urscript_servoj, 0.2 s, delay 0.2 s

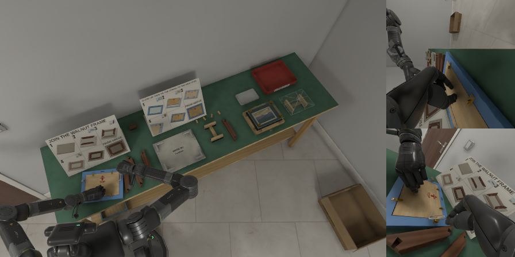R joints 35 67 -63 114 60 -22 2, 420 -206 74, 21 20 -96, 68 67 30, 0, tips 15 43 125, 17 52 126, 6 45 63, -10 42 56, -22 42 51. L joints 84 23 -129 104 -20 -11 44, 386 -44 27, 58 -30 -76, 46 89 0, 5, tips 15 -33 124, 15 -61 125, 6 -44 75, -10 -40 66, -21 -39 59. Torso joints 392. Base. Camera -244 -359 1709, 41 -21 -89, -43 -90 1
servoj([0.6171, 1.1763, -1.0950, 1.9876, 1.0522, -0.3812, 0.0373]) # right
rq_move(255) # right
set_thumb([0.015, 0.043, 0.125]) # right
set_index([0.017, 0.052, 0.126]) # right
set_middle([0.006, 0.045, 0.063]) # right
set_ring([-0.010, 0.042, 0.056]) # right
set_little([-0.022, 0.042, 0.051]) # right
servoj([1.4581, 0.4028, -2.2539, 1.8223, -0.3428, -0.1927, 0.7605]) # left
rq_move(243) # left
set_thumb([0.015, -0.033, 0.124]) # left
set_index([0.015, -0.061, 0.125]) # left
set_middle([0.006, -0.044, 0.075]) # left
set_ring([-0.010, -0.040, 0.066]) # left
set_little([-0.021, -0.039, 0.059]) # left
set_torso([0.392])
set_base([0.000, 0.000, 0.0000])

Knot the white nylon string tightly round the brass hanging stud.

servoj([0.5986, 1.1473, -1.0676, 1.9805, 0.9245, -0.4630, 0.1145]) # right
rq_move(254) # right
set_thumb([0.016, 0.058, 0.121]) # right
set_index([0.019, 0.037, 0.120]) # right
set_middle([0.006, 0.044, 0.063]) # right
set_ring([-0.010, 0.043, 0.056]) # right
set_little([-0.021, 0.041, 0.051]) # right
servoj([1.4459, 0.3950, -2.2589, 1.8035, -0.3422, -0.1871, 0.7613]) # left
rq_move(238) # left
set_thumb([0.017, -0.032, 0.125]) # left
set_index([0.016, -0.064, 0.127]) # left
set_middle([0.006, -0.044, 0.074]) # left
set_ring([-0.010, -0.040, 0.065]) # left
